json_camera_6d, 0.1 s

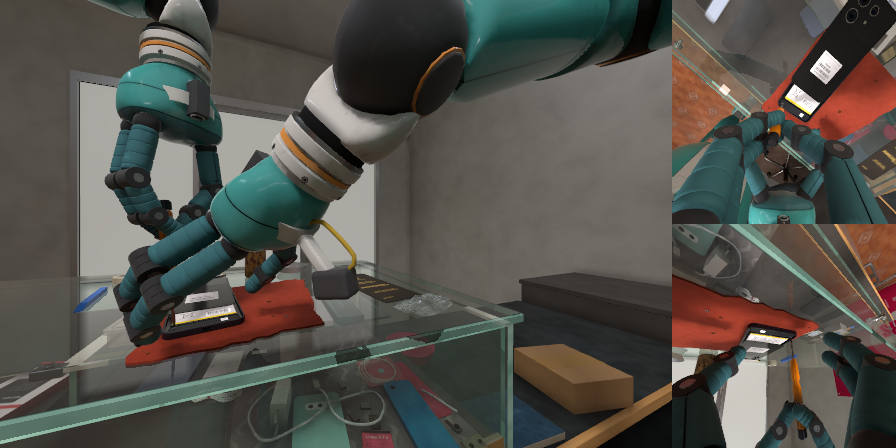R -115 66 209, -64 69 34, -47 0 -88, 85, tips 0 -51 145, 12 51 147, -12 51 147. L -161 1 226, -1 100 -1, 46 1 89, 0, tips 0 4 144, 12 -7 146, -12 -7 145. Base. Head -22 0. Camera 113, 0 -100 0
{"right": {"position": [-0.115, 0.066, 0.209], "rotation": [0.607, 0.725, -0.325, -0.473, 0.001, -0.881], "gripper": 0.085, "thumb": [0.000, -0.051, 0.145], "index": [0.012, 0.051, 0.147], "middle": [-0.012, 0.051, 0.147]}, "left": {"position": [-0.161, 0.001, 0.226], "rotation": [-0.890, -0.004, 0.456, 0.456, 0.010, 0.890], "gripper": 0.000, "thumb": [0.000, 0.004, 0.144], "index": [0.012, -0.007, 0.146], "middle": [-0.012, -0.007, 0.145]}, "base": [0.000, 0.000, 0.000], "head": [-0.391, 0.001]}

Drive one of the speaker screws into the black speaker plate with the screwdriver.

{"right": {"position": [-0.115, 0.066, 0.209], "rotation": [0.607, 0.725, -0.325, -0.473, 0.001, -0.881], "gripper": 0.085, "thumb": [0.000, -0.052, 0.146], "index": [0.012, 0.051, 0.147], "middle": [-0.012, 0.051, 0.147]}, "left": {"position": [-0.161, 0.003, 0.227], "rotation": [-0.890, -0.004, 0.456, 0.456, 0.010, 0.890], "gripper": 0.000, "thumb": [0.000, 0.000, 0.142], "index": [0.012, -0.004, 0.145], "middle": [-0.012, -0.004, 0.144]}, "base": [0.000, 0.000, 0.000], "head": [-0.391, 0.000]}
